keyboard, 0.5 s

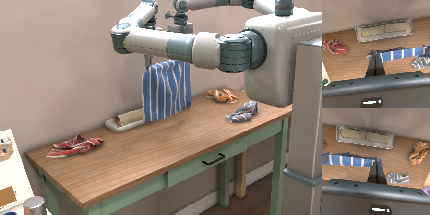R 75 428 1899, -5 100 6, 78 1 63, 2. L -77 428 1777, -5 100 6, 77 0 63, 3. Base. Camera 1622, -1 34 94, 100 4 0

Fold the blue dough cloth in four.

R> d3 f24 s6 x1 L> d6 f24 s5
